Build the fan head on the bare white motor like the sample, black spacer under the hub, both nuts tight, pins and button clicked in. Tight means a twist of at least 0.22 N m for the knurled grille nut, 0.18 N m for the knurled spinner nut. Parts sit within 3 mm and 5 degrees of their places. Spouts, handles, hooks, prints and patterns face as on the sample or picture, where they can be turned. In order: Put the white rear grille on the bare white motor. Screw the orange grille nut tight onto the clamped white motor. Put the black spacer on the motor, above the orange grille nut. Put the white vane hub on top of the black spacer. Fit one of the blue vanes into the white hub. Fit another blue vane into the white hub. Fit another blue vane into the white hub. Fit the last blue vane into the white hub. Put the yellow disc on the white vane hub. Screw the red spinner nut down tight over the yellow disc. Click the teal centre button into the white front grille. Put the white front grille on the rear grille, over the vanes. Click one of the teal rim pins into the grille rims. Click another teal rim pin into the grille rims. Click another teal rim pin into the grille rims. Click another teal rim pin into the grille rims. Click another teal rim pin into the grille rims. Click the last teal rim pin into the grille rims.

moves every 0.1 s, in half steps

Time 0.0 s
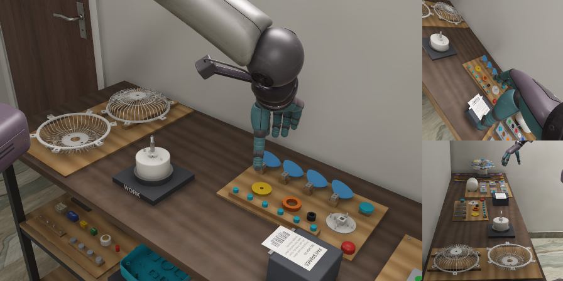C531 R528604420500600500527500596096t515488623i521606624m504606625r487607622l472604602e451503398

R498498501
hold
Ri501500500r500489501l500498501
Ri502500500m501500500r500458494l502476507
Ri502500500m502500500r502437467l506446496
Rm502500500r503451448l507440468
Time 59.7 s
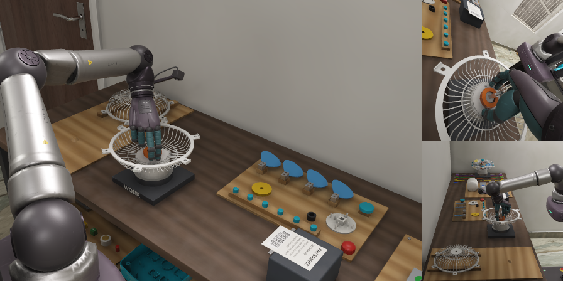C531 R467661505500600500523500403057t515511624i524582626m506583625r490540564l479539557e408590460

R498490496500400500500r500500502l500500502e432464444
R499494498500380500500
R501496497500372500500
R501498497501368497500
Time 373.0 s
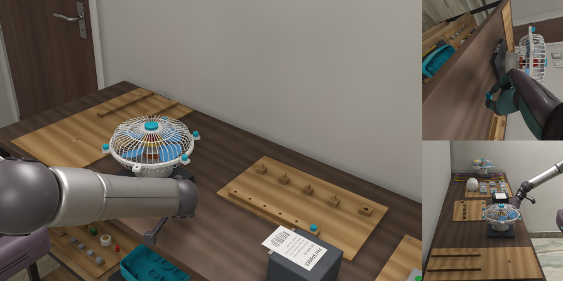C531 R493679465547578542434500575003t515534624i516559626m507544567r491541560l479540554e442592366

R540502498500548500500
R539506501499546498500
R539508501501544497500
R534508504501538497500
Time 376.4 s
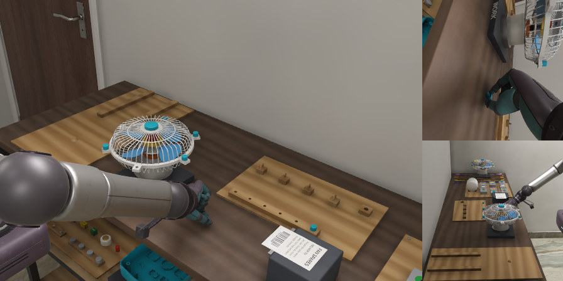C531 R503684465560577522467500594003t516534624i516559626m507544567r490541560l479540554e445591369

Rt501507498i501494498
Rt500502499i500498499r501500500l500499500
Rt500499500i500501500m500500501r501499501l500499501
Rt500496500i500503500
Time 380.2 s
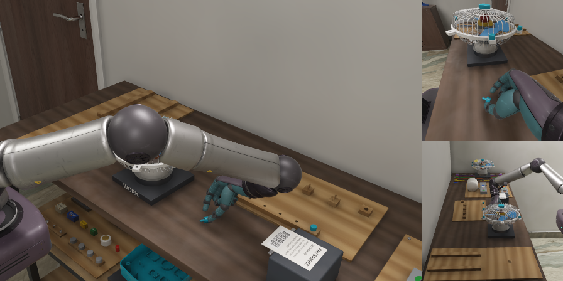C531 R505680465448583482468500595013t515526624i515566625m506543574r490540566l479539559e472598417

hold
hold
hold
hold
R495504498500494500500
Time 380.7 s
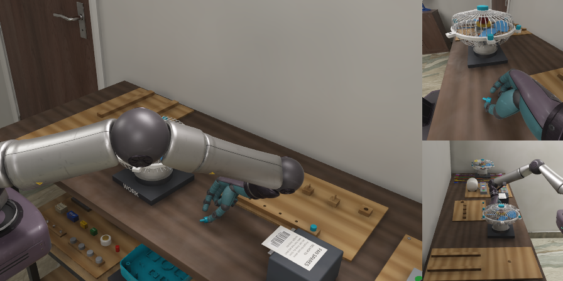C531 R505680465446582481468500595013t515526624i515566625m506543574r490540566l479539559e473600418

R492510498500488500500
R492520498
R495524498
R497520499
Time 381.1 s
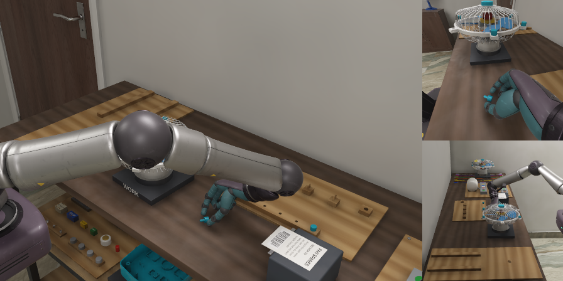C531 R504683465447582479463500593013t515526624i515566625m506543574r490540566l479539559e474602419

hold
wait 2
Rt498501501
R497500499i499501501
hold
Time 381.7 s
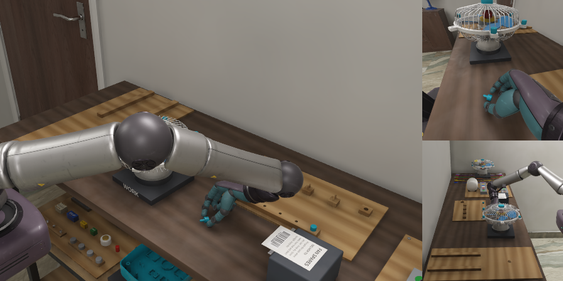C531 R505684465447582478463500593013t516527625i515566625m506543574r490540566l479539559e474603420

hold
Rt497500499
hold
hold
hold
R496500500
hold
hold
Ri500502500
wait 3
R497498499i500499500
Rt498499501
R497496499
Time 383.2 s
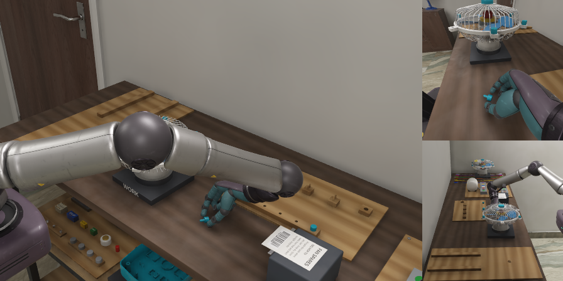C531 R505684465447582478463500593013t515527624i515567626m506543574r490540566l479539559e474602419

hold
Rt499499500
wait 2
Rt501506500i500494500
hold
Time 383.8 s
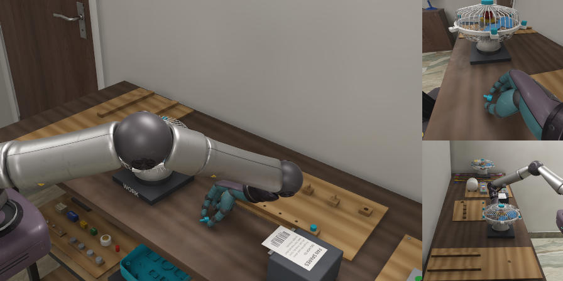C531 R505684465447582478463500593012t514528625i515566626m506543574r490540566l479539559e474602419

Rt501506500i500494500
Rt501506500i501494500
Rt501506500i501495500
Rt501504498i501495498
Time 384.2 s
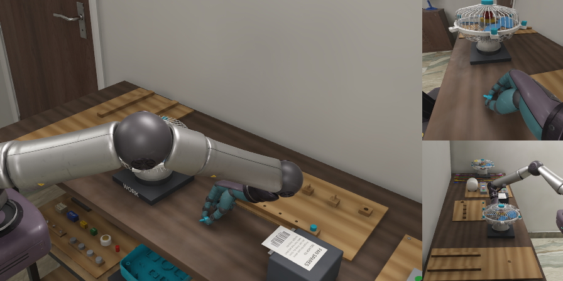C531 R505684465447582479463500593003t515534625i516560626m506543574r490540566l479539559e474602419

Rt500508497i501491497m500500497r500501498l500501498
Rt501513495i502487495r500500497l501500497
Rm500500497r500500497l501501497
Rt502514496i502487496m500500497r500500497l501501498
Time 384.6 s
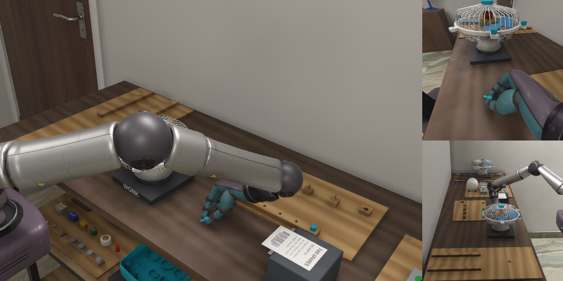C531 R505684465447582479463500593001t515535624i516558625m506544572r490540563l479539557e474602419

Rm500500497r500500497l501500498
Rm500500497r500500497l500500498
hold
Ri502487495m500500497r500500497l500500498
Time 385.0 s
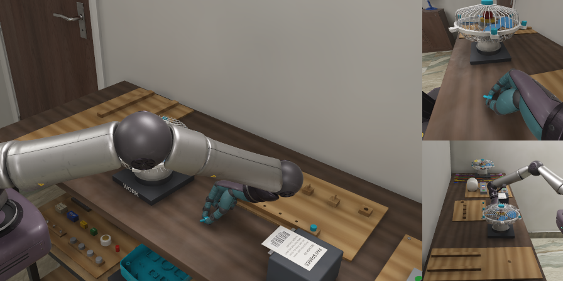C531 R505684465447582479463500593001t515535624i516558626m507544568r490540560l479540554e474602419

hold
R498492501m500500497r500501498l500501498
R498486501
R498478501m500501497r499501499l500501499
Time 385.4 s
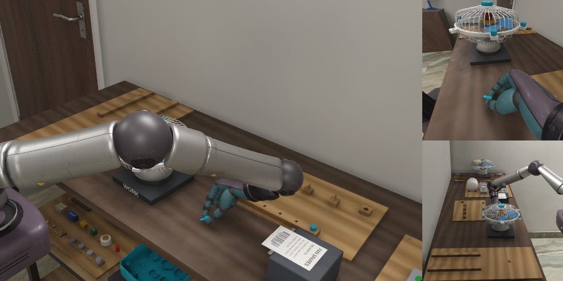C531 R505682465447582479463500593001t515535625i516558626m507544565r491541557l479541552e474602419

R496478500
R497482499
R497490499r500501499l500501499
hold
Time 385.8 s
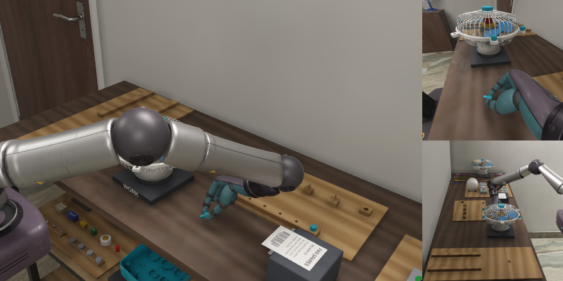C531 R505680465447582479463500593002t515535625i516558626m507545563r490542556l478542551e473600419

hold
R498492501503502494500r500502499
R501486502506504485500
R504478503509506475500
R507474505510508469500
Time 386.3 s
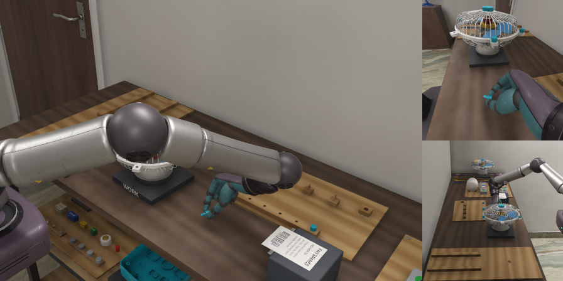C531 R505679465452586482464500593002t515535625i516558626m507545563r490543556l478542551e472596417

R509470509514510463500
R513470511514510458500
R516472512514510456500
R517474514513512454500
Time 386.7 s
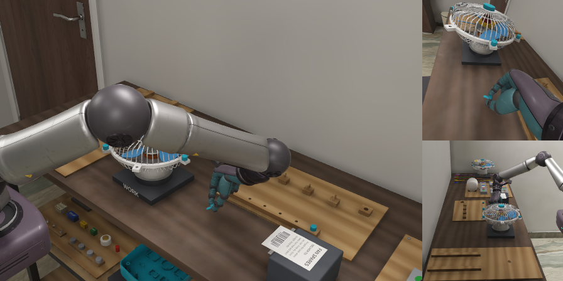C531 R508675467468594490469500595002t515535625i516558626m507545563r490543556l478542551e465585412

R518478513513512454500
R519480514512512455500
R519484514511512453500
R520486516511512453500
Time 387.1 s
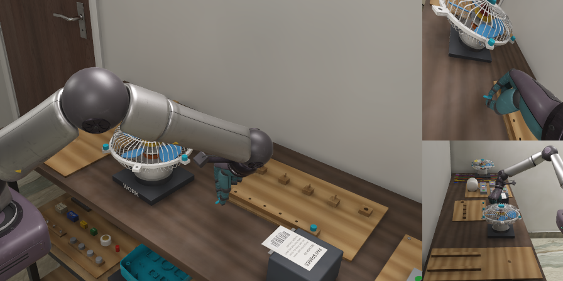C531 R513672470497600499476500597002t515535625i516558625m507545563r490543556l478542551e458577407

R520490516509512454500
R521492518509512454500
R523494517508512452500
R522496520508512452500
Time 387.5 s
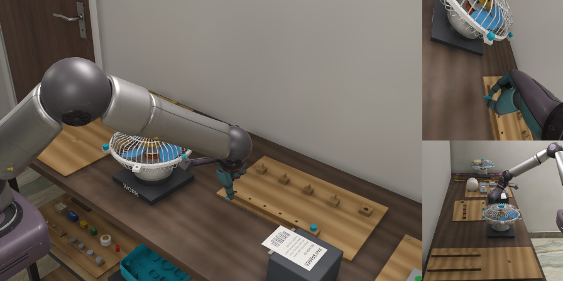C531 R518670473523597504483500599002t515535625i516558625m507545563r490543556l478542551e453572403

R524500519506512453500
R524504519506514453500
R522508520505514451500
R522510520503512452500
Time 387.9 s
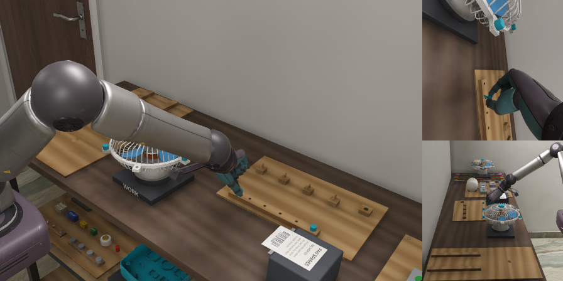C531 R523671476546589505490500599002t515535625i516558625m507545563r490543556l478542551e451573398

R522512520503512452500
R521516518502512453500
R518520515501512456500
R514520513501510461500
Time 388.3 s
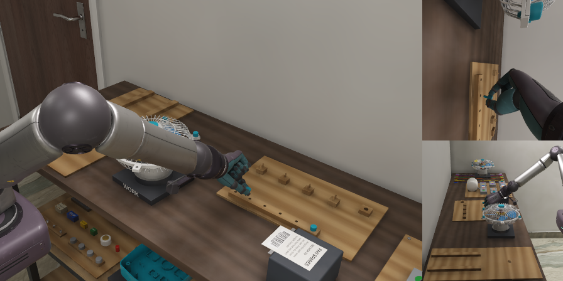C531 R528673480570571502497500600002t515535625i516558625m507545563r490543556l478542551e455580394

R509518509500508468500
R506514506500506475500
R504508503t503514496i502488496
hold
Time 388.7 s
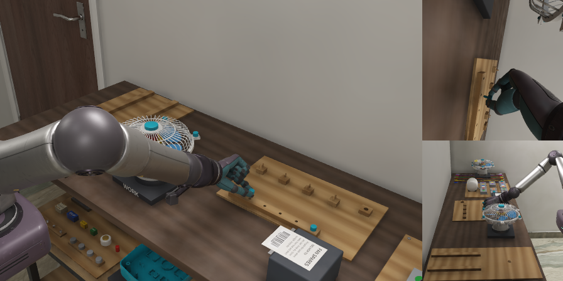C531 R530675481580560499501500600002t515535625i516558625m507545563r490543556l478542551e459587392

hold
hold
R496500500
R496502500
R496506500
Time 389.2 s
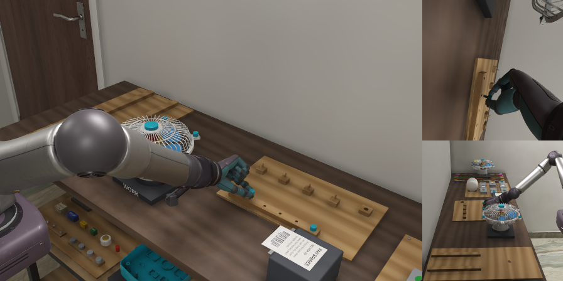C531 R530676481581559499501500600002t515535625i516558626m507545563r490543556l478542551e460588392

R496510500
R497512499
R497512499
R497510499
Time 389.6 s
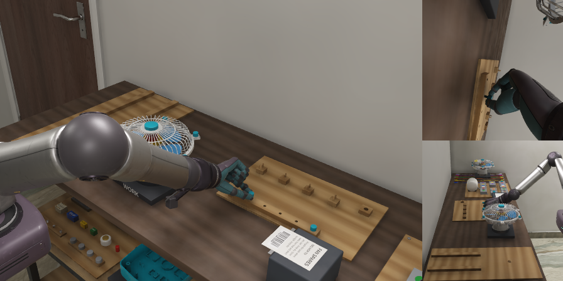C531 R530677481581559499502500600002t515535625i516558626m507545563r490543556l478542551e461589392

R498508501
hold
hold
hold
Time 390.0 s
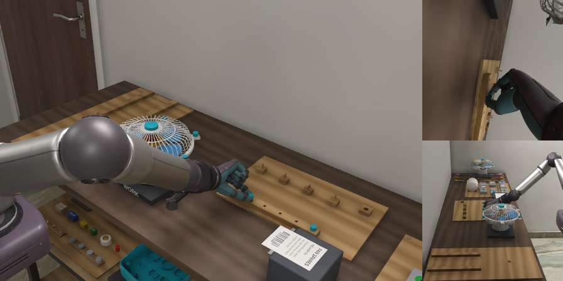C531 R530679481581559499501500600002t515535625i516558626m507545563r490543556l478542551e461590392

hold
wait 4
Rt501507498i501494498
Rt500501500i500499500
Rt500498500i500502500
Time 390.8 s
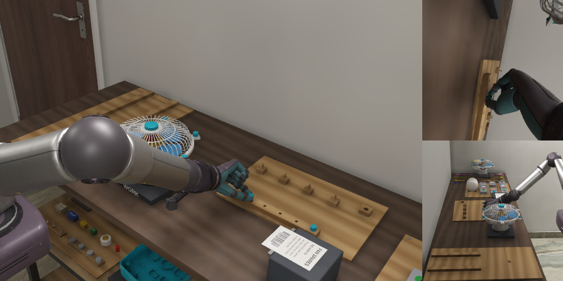C531 R530679481581559499501500600002t515534625i516558626m507545563r490543556l478542551e461590392

Rt500496500i499504500
Rt500493499i499508499m500500502r500499502l500499501
Rm500497504r500496504l501497503
Rt500497500i500503500m500500505r500499505l500499504
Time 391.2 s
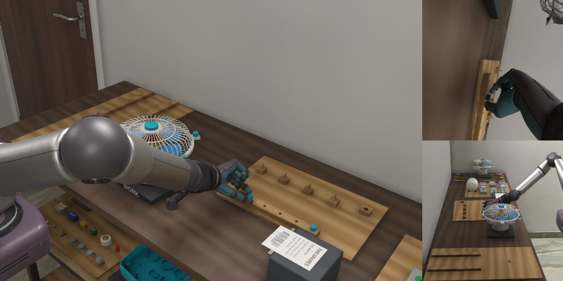C531 R530679481581559499501500600012t515528624i515566625m507544565r490541558l478541552e461590392

Rm500500504r500499503l500499503
Rt500501500m499502505r500501504l501499505
Rm499500506r500500504
Rm500499504l501500504
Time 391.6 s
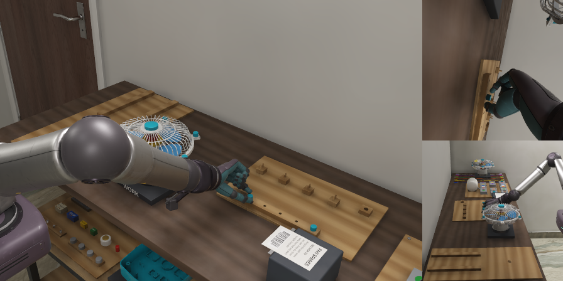C531 R530679481581559499501500600013t515527625i515566626m506544570r490541562l479539557e461590392

Rm500499503r500500502
Rl500500501
Rr500499501
R497496499r500499501
R499488498500502504500
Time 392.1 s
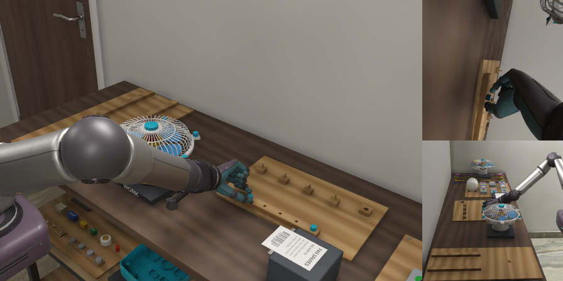C531 R530679481581559499501500600012t515528624i515566626m506543574r490540566l479539560e461590392

R500478500501506513500
R503472501501510522500
R503470501503514530500
R504474500504516537500
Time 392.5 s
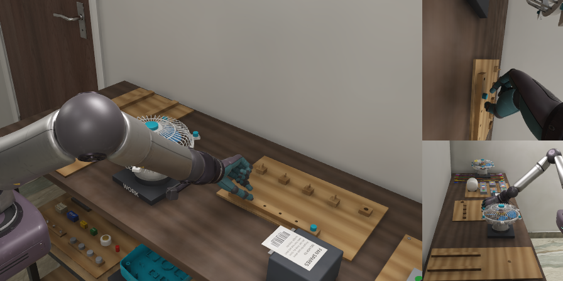C531 R530676481574567495506500600012t515528624i515566626m506543574r490540566l479539560e458582398

R504476500504518541500
R507478501505518543500
R507478501507520542500
R509480500510520543500
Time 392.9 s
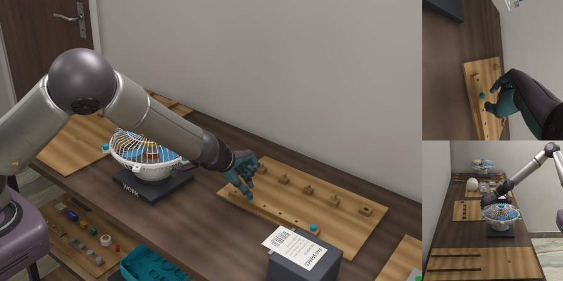C531 R530673481555583491516500599012t515528624i515566626m506543574r490540566l479539560e453570412

R509484500510520543500
R508486498512520542500e490480577
R506488499512520542500
R507488496513518541500
